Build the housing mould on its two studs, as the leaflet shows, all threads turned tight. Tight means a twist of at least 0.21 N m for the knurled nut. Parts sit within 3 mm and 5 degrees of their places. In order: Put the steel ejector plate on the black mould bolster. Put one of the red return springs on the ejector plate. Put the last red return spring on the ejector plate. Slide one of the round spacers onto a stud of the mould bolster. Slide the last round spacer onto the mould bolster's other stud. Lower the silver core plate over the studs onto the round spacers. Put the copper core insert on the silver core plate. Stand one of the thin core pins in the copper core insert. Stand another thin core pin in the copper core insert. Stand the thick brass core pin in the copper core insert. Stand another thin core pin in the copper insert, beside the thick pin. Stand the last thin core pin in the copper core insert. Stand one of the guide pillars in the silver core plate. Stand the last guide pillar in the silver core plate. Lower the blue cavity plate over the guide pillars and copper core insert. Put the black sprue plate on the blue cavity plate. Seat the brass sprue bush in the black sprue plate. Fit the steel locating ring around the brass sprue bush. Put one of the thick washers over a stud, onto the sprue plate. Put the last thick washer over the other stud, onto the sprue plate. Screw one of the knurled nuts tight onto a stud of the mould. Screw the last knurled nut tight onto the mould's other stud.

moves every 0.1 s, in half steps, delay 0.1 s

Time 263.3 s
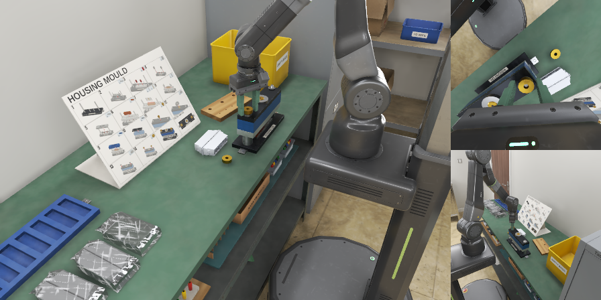C536 R514658517499600500427500432042e560523493

R502500499502390499500
R502498499500390500500
R501498502500392500500
R501500502502400499460
R500500500502436499460
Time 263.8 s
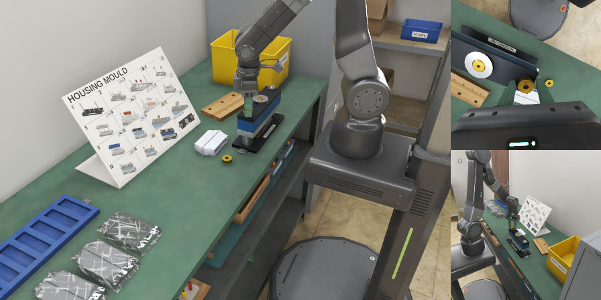C536 R514658517500600501520501402042e560523493

R500500500500478500460
R502500499500498500462
hold
hold
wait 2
R501500502500542500500
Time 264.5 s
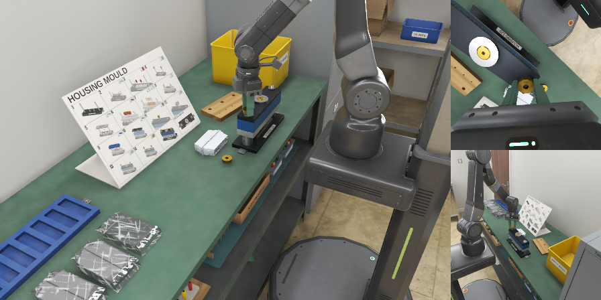C536 R514658516500600501529501404030e560523493

R501500502500586500500
R503500500498600501500
R503500500498602501500
R503500500498602501500
R503500500498602501500
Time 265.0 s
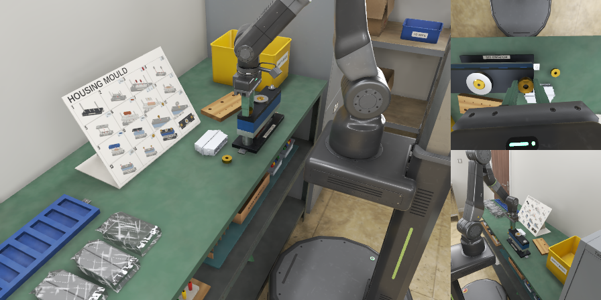C536 R514658516500600501443500418030e560523493

R503500500498602501500
R503500500498602501500
R503500500498602501500
R501500502500600503500
R501500502500588503500
